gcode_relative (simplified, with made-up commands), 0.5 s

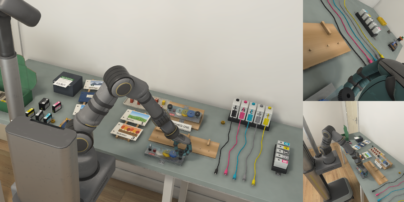R 351 -331 54, 1 0 -100, 27 -96 0, 16, tips 11 23 104, 21 52 106, 6 51 105. Base. Camera -894 -551 1166, 79 24 -56, 33 -94 7

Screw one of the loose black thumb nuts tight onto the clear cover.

G91 G1 X-0.5 Y0.1 Z-0.3 A0.5 B0.1 C-57.2 S1.5
M100 (thumb) 1.8 1.1 -1.1
